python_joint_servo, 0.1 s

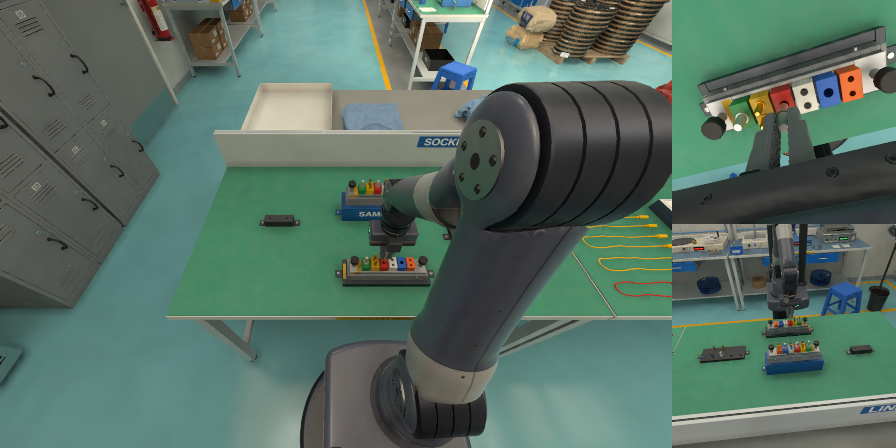R joints -3 22 113 0 46 3, 384 17 118, 0 0 -100, 0 -100 0, 10. Torso joints 494. Base. Head 0 52. Camera 16 154 713, 62 0 -78, 0 -100 0
arm.servo_j([-0.049, 0.378, 1.971, 0.002, 0.797, 0.048])
arm.gripper.move(0.010)
torso.move(0.494)
base.move(0.000, 0.000, 0.000)
head.move(0.001, 0.900)

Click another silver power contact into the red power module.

arm.servo_j([-0.047, 0.386, 1.976, 0.002, 0.783, 0.046])
arm.gripper.move(0.000)
